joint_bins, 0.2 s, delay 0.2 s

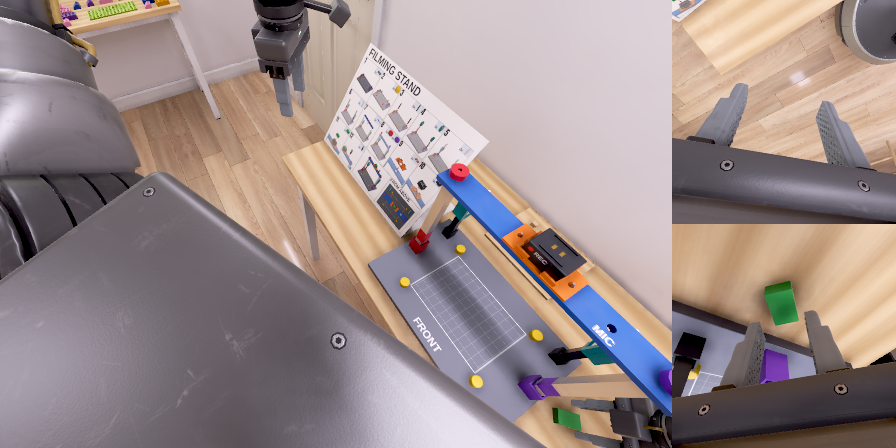R joints 90 64 -125 126 -51 -8 36, 328 -338 29, -9 24 -97, -94 -34 0, 38. L joints 139 51 -127 121 -79 26 -94, 430 377 314, 0 0 -100, -92 -39 0, 64. Torso joints 713. Base. Camera 104 40 633, 41 30 -86, 59 -81 0

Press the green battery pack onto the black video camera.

119 127 134 124 128 126 124 0 128 128 128 128 128 128 128 149 128 128 128 128
